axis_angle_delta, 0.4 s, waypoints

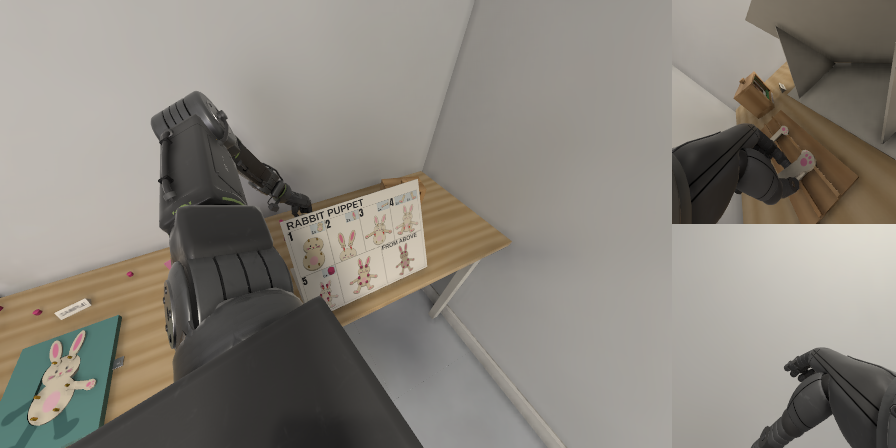R 541 -279 547, 75 63 -21, 65 -76 5, 81, tips 13 -10 103, 18 89 104, 3 90 105, -11 90 102, -24 88 86. L 326 609 94, -1 -4 -100, -97 24 0, 4, tips 13 -27 104, 14 -51 105, 6 -38 53, -8 -35 47, -18 -35 43. Base. Head 56 46. Camera 98 67 669, 39 58 -72, 83 -56 0

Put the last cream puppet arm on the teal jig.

right position: -0.1 0.1 0.0
left position: -0.4 -2.4 5.2; rotation: -0.01 0.01 -1.00 33.2; gripper: 0.0; thumb: 0.3 -1.6 -0.5; index: 0.2 1.6 -0.6; middle: 0.0 0.0 0.0; ring: 0.0 -0.1 -0.1; little: 0.1 0.1 0.0
base: 0.0 0.0 0.0
head: -0.1 0.0
